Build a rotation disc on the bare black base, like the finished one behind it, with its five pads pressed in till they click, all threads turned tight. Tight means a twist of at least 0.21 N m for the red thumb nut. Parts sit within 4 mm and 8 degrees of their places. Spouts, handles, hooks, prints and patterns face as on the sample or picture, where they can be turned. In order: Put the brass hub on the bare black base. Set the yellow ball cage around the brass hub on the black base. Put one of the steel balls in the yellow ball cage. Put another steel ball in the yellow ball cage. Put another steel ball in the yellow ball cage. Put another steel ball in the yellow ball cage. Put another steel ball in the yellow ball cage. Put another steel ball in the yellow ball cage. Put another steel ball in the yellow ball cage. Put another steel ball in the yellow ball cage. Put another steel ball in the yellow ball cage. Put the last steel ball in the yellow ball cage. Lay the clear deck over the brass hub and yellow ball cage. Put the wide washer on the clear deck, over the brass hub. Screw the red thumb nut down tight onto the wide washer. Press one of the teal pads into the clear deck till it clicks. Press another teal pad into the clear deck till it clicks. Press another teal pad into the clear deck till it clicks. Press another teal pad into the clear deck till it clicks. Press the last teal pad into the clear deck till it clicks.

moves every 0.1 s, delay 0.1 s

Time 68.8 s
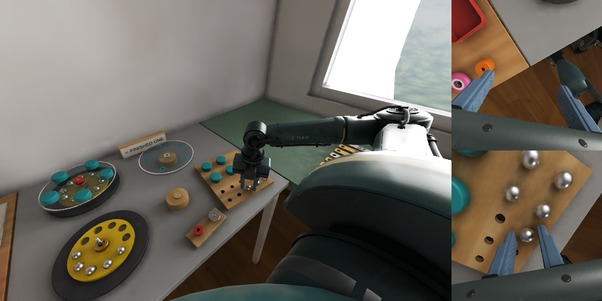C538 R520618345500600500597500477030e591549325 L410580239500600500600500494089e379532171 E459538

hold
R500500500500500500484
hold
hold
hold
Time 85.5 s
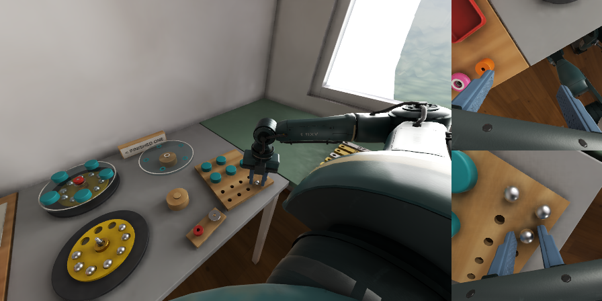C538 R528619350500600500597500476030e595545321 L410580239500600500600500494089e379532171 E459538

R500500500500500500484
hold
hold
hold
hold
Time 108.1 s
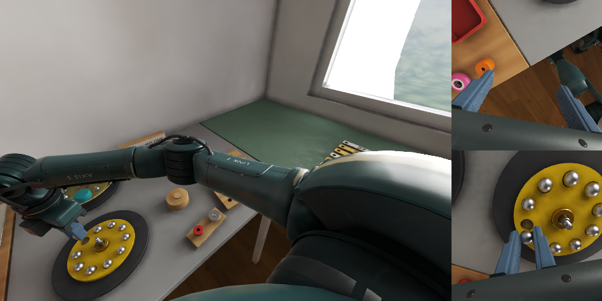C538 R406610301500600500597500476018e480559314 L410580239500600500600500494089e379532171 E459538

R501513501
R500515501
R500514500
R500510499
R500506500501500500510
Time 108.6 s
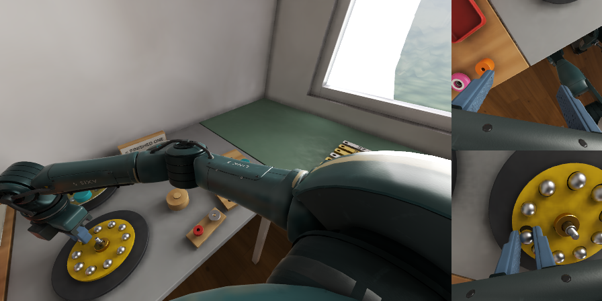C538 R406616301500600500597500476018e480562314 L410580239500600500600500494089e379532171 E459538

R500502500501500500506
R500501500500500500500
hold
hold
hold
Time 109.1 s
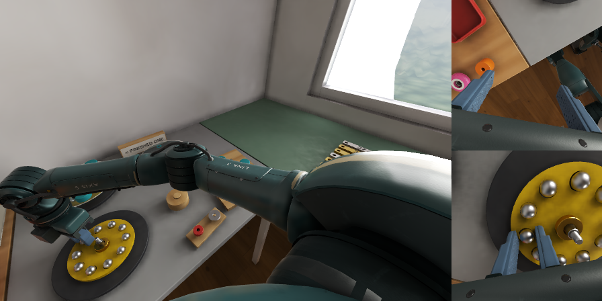C538 R406618301500600500597500476024e480563313 L410580239500600500600500494089e379532171 E459538

R500491500
R500481500
R500475501
R500474500
R500478500
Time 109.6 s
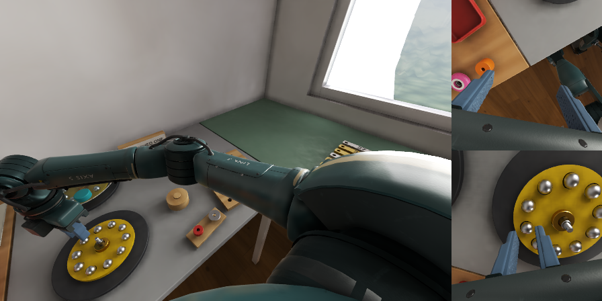C538 R406609301500600500597500476024e480559314 L410580239500600500600500494089e379532171 E459538

R500483500
R500491500
hold
hold
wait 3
B501497500
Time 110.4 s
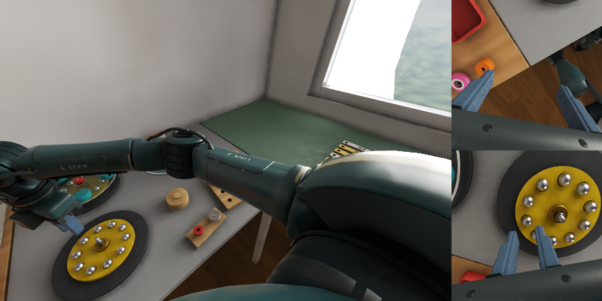C538 R406603301500600500597500476024e480556315 L410580239500600500600500494089e379532171 E459538

B504492500
B507486500
B510481500
B512476500
B515472501
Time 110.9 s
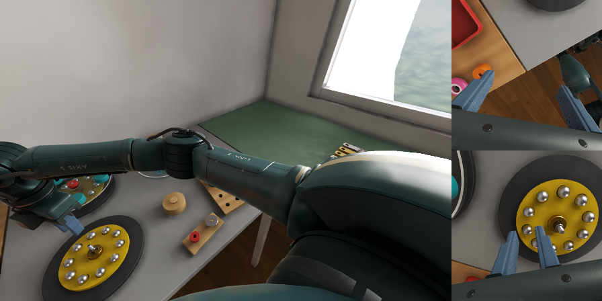C538 R406603301500600500597500476024e480556315 L410580239500600500600500494089e379532171 E459538

B517469501
B518467500
B518465500
B519463500
B518464500
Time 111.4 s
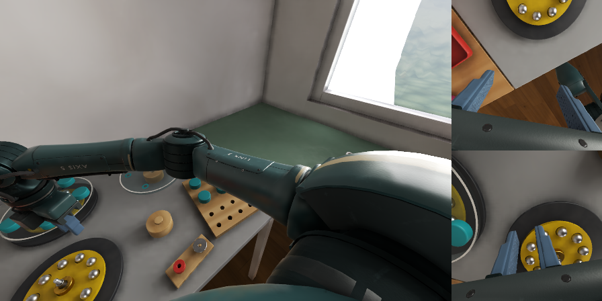C538 R406603301500600500597500476024e480556315 L410580239500600500600500494089e379532171 E459538

B518466501
B517468501
B516471500
B513474500
B511479500
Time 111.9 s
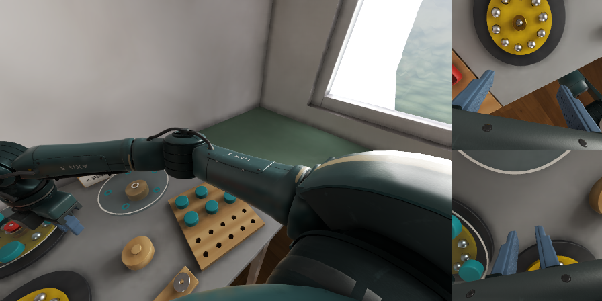C538 R406603301500600500597500476024e481556317 L410580239500600500600500494089e379532173 E459538

B508484500
B505490500
hold
hold
hold
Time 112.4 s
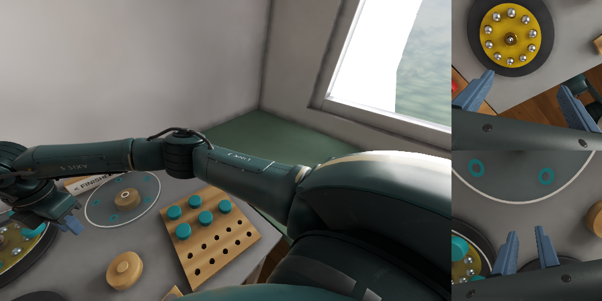C538 R406603301500600500597500476024e480556315 L410580239500600500600500494089e378532171 E459538

hold
hold
E505501
E524507
E554516
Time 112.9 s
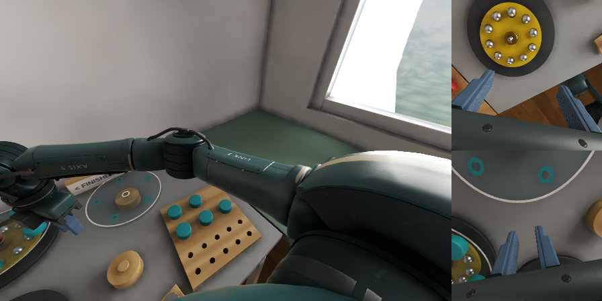C538 R407603302500600500597500476024e480556315 L410580240500600500600500493089e378532172 E460538

E589526
E617534
E635539
E639540
E629537
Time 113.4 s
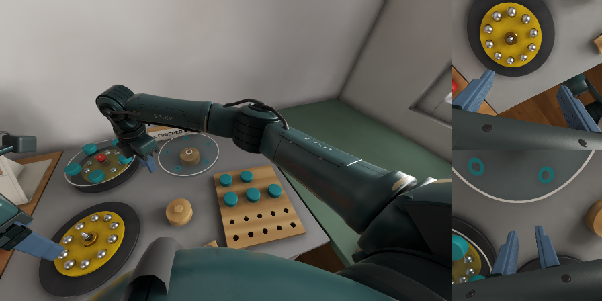C544 R442601332500600500581500441024e515553317 L421577273500600500590500456089e367529222 E482544

E604530
E570520
hold
hold
hold
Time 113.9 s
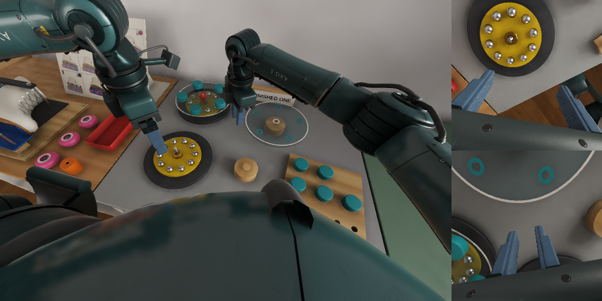C554 R512597348500600500533500406024e563549294 L462574311500600500549500413089e387525301 E516554

hold
hold
hold
R502500500500501500540 L500500500500496500500
R511500499500504500540 L500500500500478500500
R521500497500509500540 L500500500500459500500
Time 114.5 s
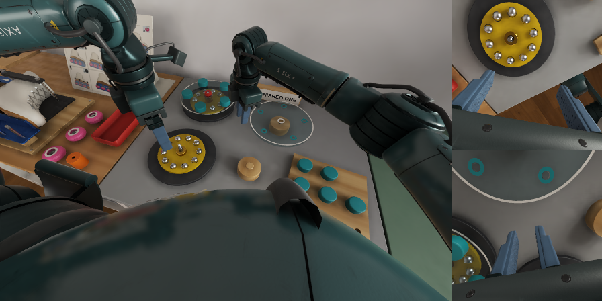C555 R514597348500600500531500405029e565549293 L463574312500600500550500413089e389525303 E517554

R531500496500513500540 L500500500500450500500
R538500495500515500540 L500500500500447500500e501496499
R541500495500517501540 L500500500499447500500
R541500495500517501540 L500500500499447500500
R541500495499517500532 L500500500500447500500
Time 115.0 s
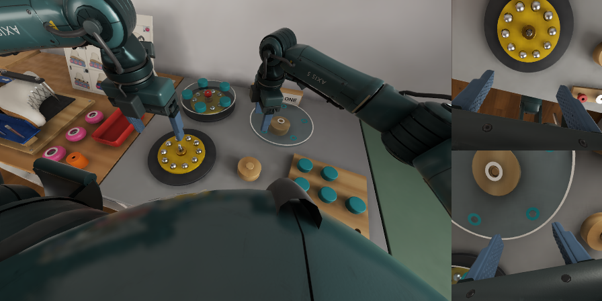C555 R529597346500600501510500401069e580551289 L463574312500600500597500474089e388524302 E517554

R541501495499517500500 L500500500500448501500e501496500
R541501495500517500500 L500500500500448500500
R541500496500517500500 L501500500500447500500
R540500496500516500500 L500500500499447500500e500496499
R541500495500516500500 L500500500499447500500
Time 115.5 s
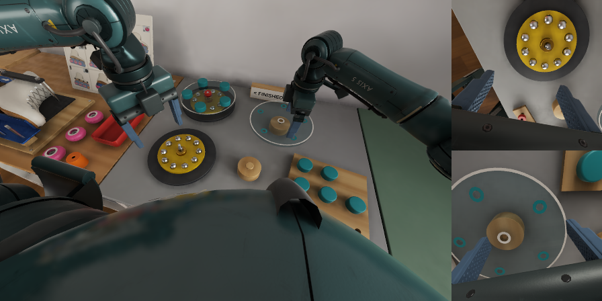C555 R553597342500600500475500403106e596553281 L463573312500600500568500573089e388524302 E517554

R541500495500517500500 L500500500500447500500
R538501495499516500500 L500500500500447501500
R529504497499512500500 L500500500500447501500e501496500
R519505498500508499500 L500500500500447500500
R509503499 L500500500500447500500
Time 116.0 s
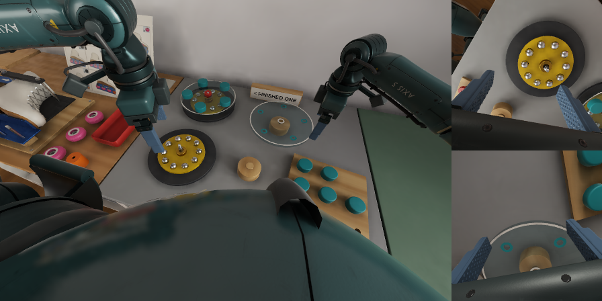C555 R573598340499600500448500414106e606553273 L463574312500600500476500597089e389522302 E517554

L500500500500448500500e500496499
L500500500500447500500
L501500501500450500518
L508503507499464500500
L517507516499480500500
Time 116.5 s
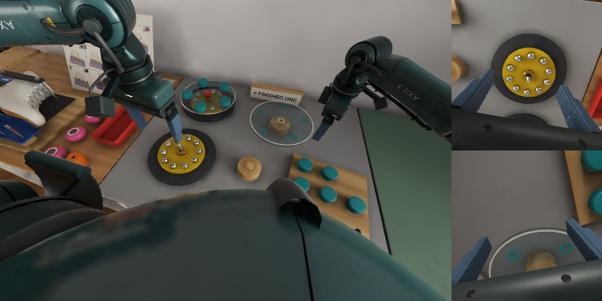C555 R576598340500600500446500416106e607553272 L463573312500600501409500542089e389521301 E517554

L525510524500485500500e527490523
L530511528500483500500e532489525
L532512531500482500500
L533513531500482500500
L532512530501482500500
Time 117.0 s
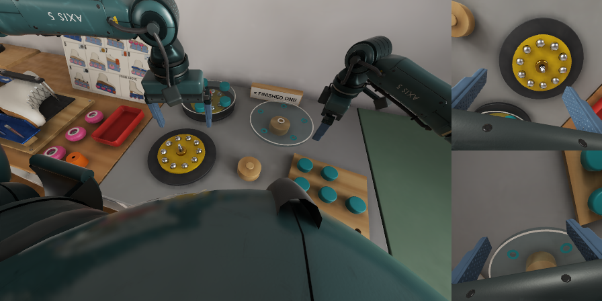C555 R576598340501600500446500416106e607553272 L477578325500600500400500498107e403516313 E517554

L532512531501482500500
L532512531500482500500
L532513531500482500500
L532512531501481499500e537502513
L533512531501481499500
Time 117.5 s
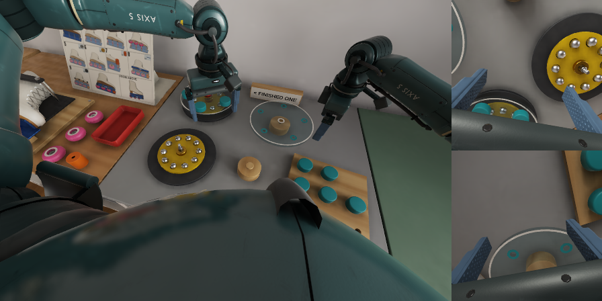C555 R576598340501600500446500416106e607553272 L495585341499600499406499465107e423517323 E517554

L532512530501482500500
L532513531500482500500
L532512531500482500500
L532512531501482500500
L532512530501482500500
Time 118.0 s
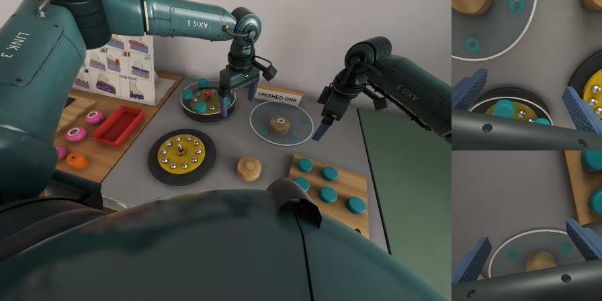C555 R576599340501600500446500416106e607554272 L511592356500600499422499437107e445522328 E517554

L530512528501483499500
L523511522501487499500
L515510515500491500500
L507505507500496500500
L502502502
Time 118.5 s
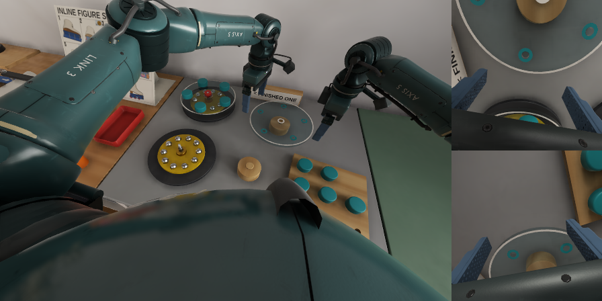C555 R576598340501600500446500416106e607554272 L526598371500600500445500417107e467531326 E517554

hold
hold
R497510499 L498509500
R494519499 L496518500
R494522500 L497522499
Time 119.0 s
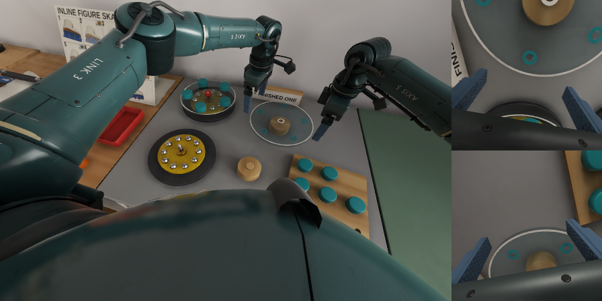C555 R575600340500600500446500416106e607554272 L527600371500600500446500416107e468533326 E517554

R496519501 L500519499
R497514501 L502514499
R497510501 L502510499
R498505501 L501505499
hold
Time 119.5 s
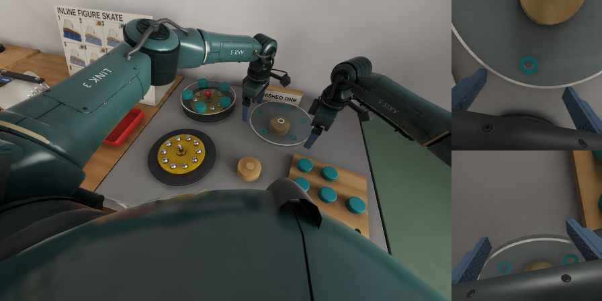C555 R573609340500600500446500416106e605558272 L526609371500600500445500416107e468537326 E517554

hold
R501500500500500500460 L500500500500500500460
R501500500500500500460 L500500500500500500460
R500500500500500500462 L500500500500500500463
hold
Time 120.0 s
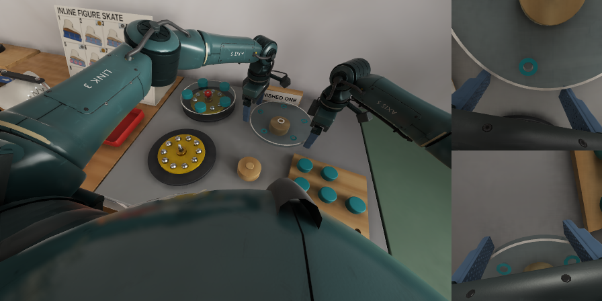C555 R573609340500600500446500416098e605558272 L527610371500600500445500416097e468538326 E517554

hold
hold
hold
hold
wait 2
R497489501 L504489498
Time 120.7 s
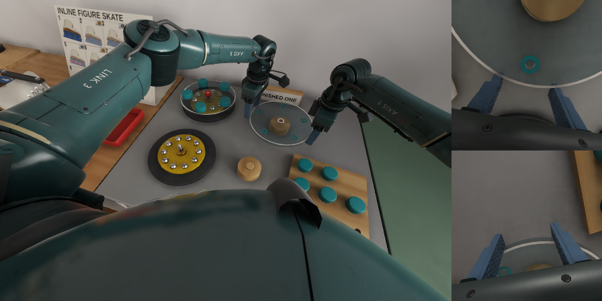C555 R573610340501600500445500416065e605558272 L526609371499600500445500416064e468538326 E517554

R496478501 L503478498
R493471501501499501500 L498471496500499499500
R487472499501497501500 L492473492500497499500
R476480498501495501500 L479481486500495499500
R466489496500493501500 L467489480499493499500
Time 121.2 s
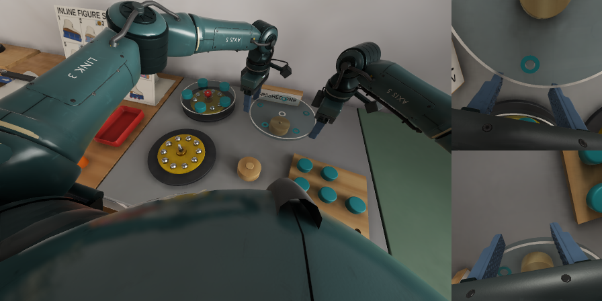C555 R572600339501600500447501415064e605554273 L523600370499600501447500415064e463531327 E517554

R460495495500491501500 L460494477499491499500
R459497494501491501500 L459497475499491499500
R459498494501491502500 L460498475499491499500e453486494
R458498494501491502500 L460498475499491499500
R458498494500491501500 L461497476499491499500
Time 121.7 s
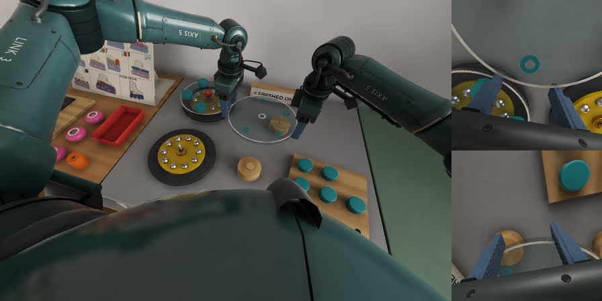C555 R554598336501600500460500408064e599555278 L501598359499600501460500408064e437523328 E517554

R457497494500491501500 L461498476500491499500
R456497494501490502500 L461498476500491499500
R456498494501490502500 L461498475499491499500
R456498494501490502500 L461497476499491499500
R456498494501491501500 L462498476499491498500
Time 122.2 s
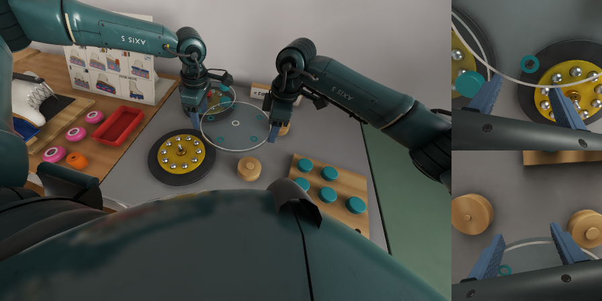C555 R534597333501600500476500403064e589555284 L478598347499600501476500403064e412520320 E517554

R456498494501491501500 L463498476500491498500
R455498494501490502500 L463498476500491499500
R455498494500490502500 L463498476499491499500
R455498493500491502500 L463498477499491499500
R454498493501491502500 L462498476500491499500
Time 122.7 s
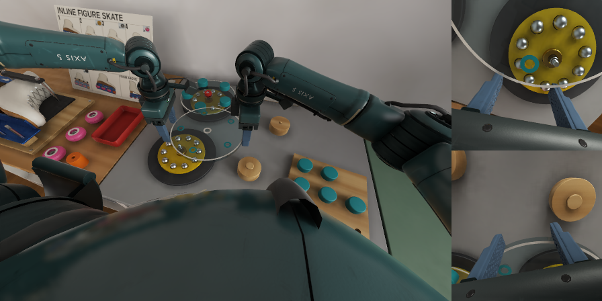C555 R513597330502600500492500400064e574555290 L456598335499600500493500400064e390525304 E517554

R455498493501491502500 L464498477500492499500
R462498494501492502500 L472498481500493499500
R471498496501494502500 L481499487500495499500
R482498498 L491498493
R490498498
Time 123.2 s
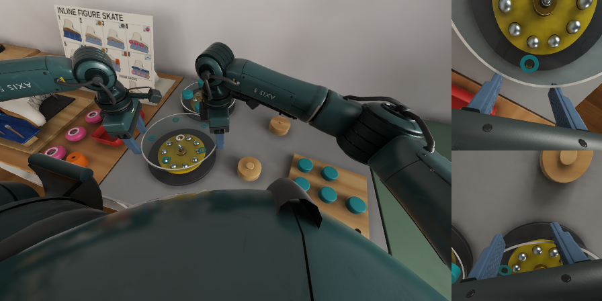C555 R495597328502600500506500400064e560553292 L438598325499600500506501400064e376535284 E517554

hold
L504499500
L504499500500500498500
R495499499
R495503498500500502500 L503503501500501498500
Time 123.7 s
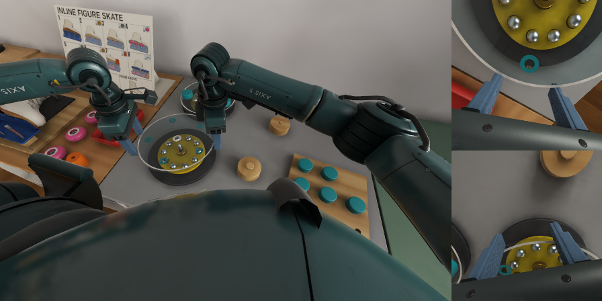C555 R494597328502600500507500400064e559553292 L437598324499600500508500400065e375536282 E517554

R495507497500501502500 L503508502500502499500
R495511497 L503511501
R495513498 L503513500
R495513499 L503512500
R495510499 L504510500
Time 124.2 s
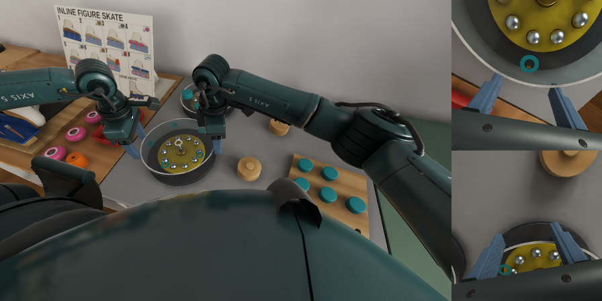C555 R494603327501600500506500400064e559556292 L437603324499600500506500400065e375536283 E517554

R495505499 L504505500
hold
hold
R495500498 L503501501
R495503498 L503503501
R495504498 L503504501
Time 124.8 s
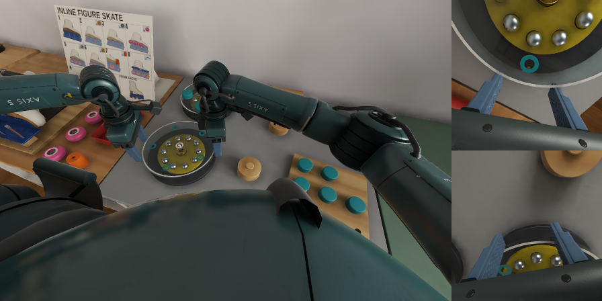C555 R494606328501600500506500400064e559557291 L437606324499600500506500400065e376536284 E517554

R495504498500501501500 L503504501500502498500
hold
hold
hold
R495501499 L504501500
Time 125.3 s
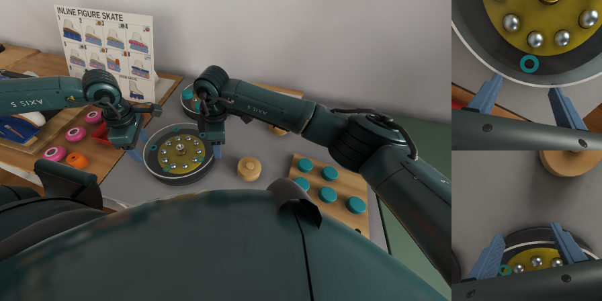C555 R494608327502600500504500400064e559558291 L437608325499600500505500400065e376536284 E517554

R495503499 L503503501
R496502499 L502502500
R497501499 L501501500
R499500499 L500500500
R500499499500499501540 L499500500500500500540
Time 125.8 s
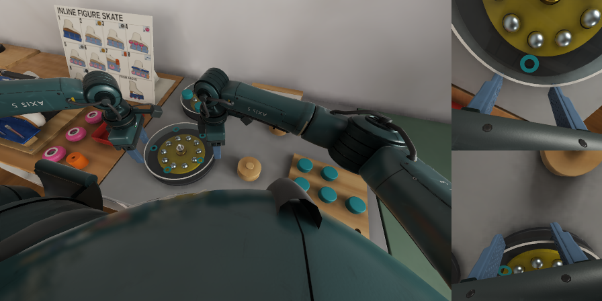C555 R494609327501600501504500400064e559559291 L436609325500600500505500400064e376536284 E517554

R501499500500499501540 L499500500500500500540
R501500500500500501537 L499500500500500500540
L499500500500500500533
R500500500
hold
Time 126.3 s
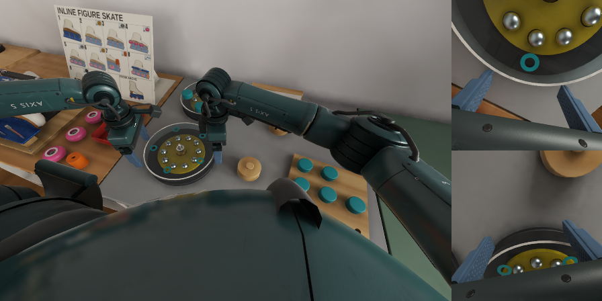C555 R494608327500600501505501400101e560559291 L436609325500600500505500400096e375536284 E517554

hold
hold
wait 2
R500493500 L500488500
R500486500 L500477500
R500480500 L501474500
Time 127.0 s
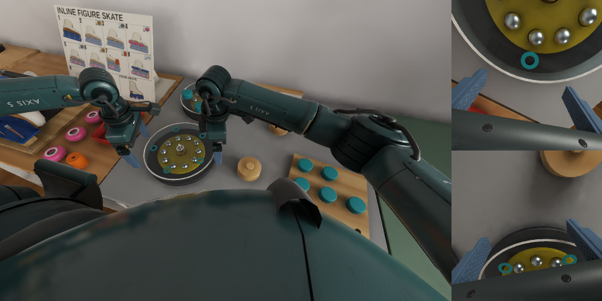C555 R494606327500600500505501400106e560558291 L436605325500600500505500400106e375537283 E517554

R500479500 L501479500
R500482500 L500488500
R500487500
R500493500
L500500500
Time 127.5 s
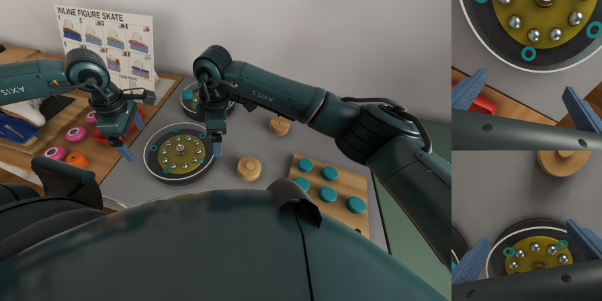C555 R494597327500600501505501400106e560554292 L436598325500600500505500400106e375536282 E517554

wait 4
R499501501
hold
hold
hold
B498499499
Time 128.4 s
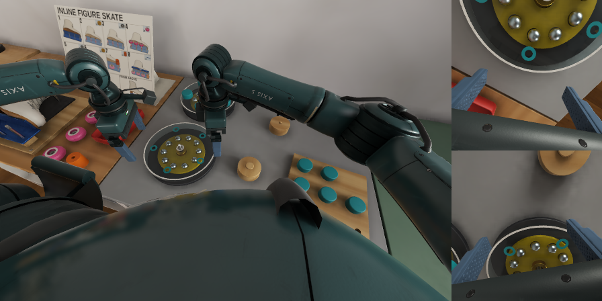C555 R494597327500600501505501400106e560553292 L436598325500600500505500400106e375536282 E517554

B493494495
B486487489
R501499499500500500500 B479480484
B473474480
B469470477
